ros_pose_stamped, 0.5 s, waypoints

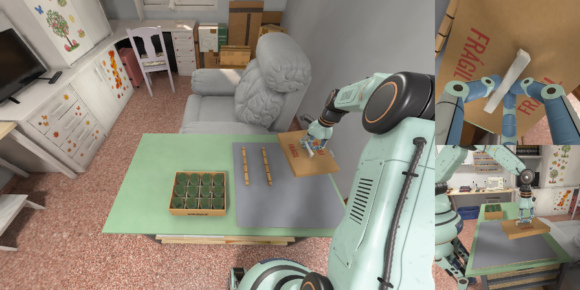R 553 -191 973, 0 2 -100, 16 -99 -2, 9, tips 0 -17 146, 7 7 142, -7 7 143. Base. Camera 45 214 1567, 64 4 -77, 6 -100 0
pose: {position: {x: 0.5529, y: -0.1907, z: 0.9735}, orientation: {x: -0.997, y: -0.079, z: 0.000, w: 0.008}}
gripper: {position: 0.0088}
thumb: {thumb_x: 0.0000, thumb_y: -0.0175, thumb_z: 0.1463}
index: {index_x: 0.0065, index_y: 0.0074, index_z: 0.1425}
middle: {middle_x: -0.0066, middle_y: 0.0074, middle_z: 0.1427}
base: {forward: 0.0000, left: 0.0000, turn_left: 0.000}

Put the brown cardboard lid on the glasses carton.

pose: {position: {x: 0.5063, y: -0.0712, z: 0.9750}, orientation: {x: -0.968, y: -0.251, z: 0.009, w: 0.014}}
gripper: {position: 0.0000}
thumb: {thumb_x: 0.0000, thumb_y: -0.0071, thumb_z: 0.1419}
index: {index_x: 0.0037, index_y: 0.0024, index_z: 0.1406}
middle: {middle_x: -0.0031, middle_y: 0.0018, middle_z: 0.1397}
base: {forward: 0.0002, left: 0.0002, turn_left: 0.000}
